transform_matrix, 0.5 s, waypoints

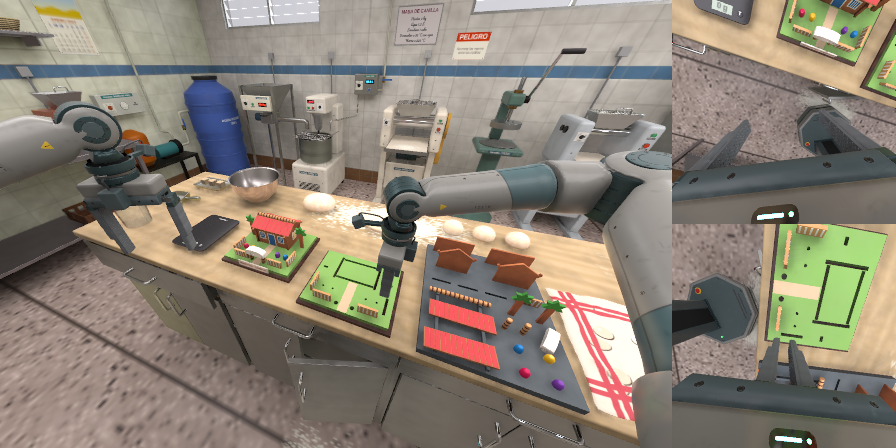R 504 -167 129, 0 0 -100, 89 -46 0, 17. L 575 367 252, 0 0 -100, 0 -100 0, 128. Base. Camera 144 -6 593, 81 -7 -58, -9 -100 0
right matrix: 0.457 0.889 0.004 0.504 0.889 -0.457 0.002 -0.167 0.004 0.003 -1.000 0.129; gripper: 0.017
left matrix: 1.000 0.000 -0.002 0.575 0.000 -1.000 -0.001 0.367 -0.002 0.001 -1.000 0.252; gripper: 0.128
base: 0.000 0.000 0.000

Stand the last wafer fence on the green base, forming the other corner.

right matrix: 0.457 0.889 0.002 0.501 0.889 -0.457 0.002 -0.368 0.003 0.001 -1.000 0.180; gripper: 0.024
left matrix: 1.000 0.000 -0.001 0.575 0.000 -1.000 0.001 0.365 -0.001 -0.001 -1.000 0.252
